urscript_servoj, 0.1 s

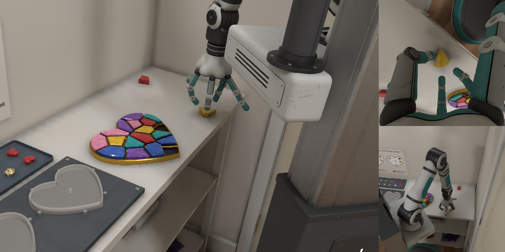R joints -20 42 127 0 10 -103, 416 133 50, 0 0 -100, -55 84 0, 55, tips 0 -35 147, 112 -36 130, 21 29 147, -21 29 147, -113 -37 129. Torso joints 789. Base. Camera -563 519 535, 83 -29 -48, -26 -96 12
servoj([-0.3545, 0.7316, 2.2242, 0.0050, 0.1805, -1.7995])
rq_move(166)
set_thumb([0.000, -0.035, 0.147])
set_index([0.112, -0.036, 0.130])
set_middle([0.021, 0.029, 0.147])
set_ring([-0.021, 0.029, 0.147])
set_little([-0.113, -0.037, 0.129])
set_torso([0.789])
set_base([0.000, 0.000, 0.0000])

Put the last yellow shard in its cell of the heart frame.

servoj([-0.3573, 0.7550, 2.2156, -0.0017, 0.1652, -1.7885])
rq_move(172)
set_thumb([0.000, -0.031, 0.147])
set_index([0.113, -0.037, 0.129])
set_middle([0.019, 0.026, 0.147])
set_ring([-0.019, 0.027, 0.147])
set_base([0.000, 0.000, -0.0002])
